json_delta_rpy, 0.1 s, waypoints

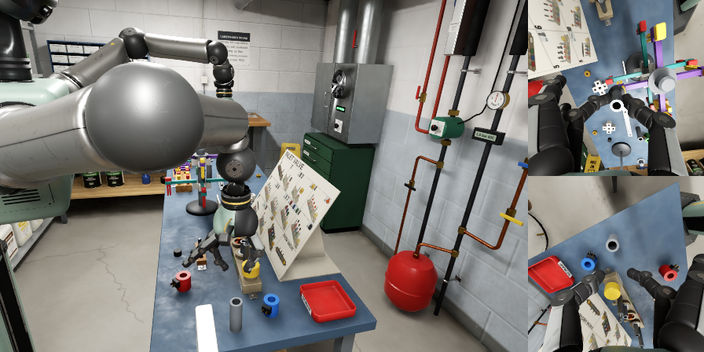R 424 -313 152, 1 0 -100, -84 54 -1, 32, tips 0 -26 145, 23 103 129, 0 24 147, -23 100 132. L 611 238 301, -1 -11 -99, -85 52 -5, 10, tips 0 16 144, 23 -77 145, 0 -12 145, -23 -77 145. Base. Camera 204 -818 564, 45 82 -35, 88 -47 5

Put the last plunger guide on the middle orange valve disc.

{"right": {"position": {"x": 0.3, "y": 0.9, "z": 0.2}, "rotation": {"roll": 0.2, "pitch": 0.3, "yaw": 0.2}, "grip": 0.26, "thumb": {"thumb_x": 0.0, "thumb_y": 0.1, "thumb_z": 0.1}, "index": {"index_x": 0.0, "index_y": -0.1, "index_z": 0.1}, "middle": {"middle_x": 0.0, "middle_y": -0.5, "middle_z": -0.8}, "ring": {"ring_x": 0.0, "ring_y": 3.4, "ring_z": -3.3}}, "left": {"position": {"x": -18.4, "y": -70.7, "z": -21.3}, "rotation": {"roll": 0.1, "pitch": -1.2, "yaw": -6.2}, "grip": 0.00, "thumb": {"thumb_x": 0.0, "thumb_y": -20.1, "thumb_z": -9.1}, "index": {"index_x": 0.0, "index_y": -0.1, "index_z": -0.1}, "middle": {"middle_x": 0.0, "middle_y": 30.0, "middle_z": -17.0}, "ring": {"ring_x": 0.0, "ring_y": -0.1, "ring_z": -0.1}}, "base": {"forward": 0.1, "left": 0.7, "turn_left": 0.0}}
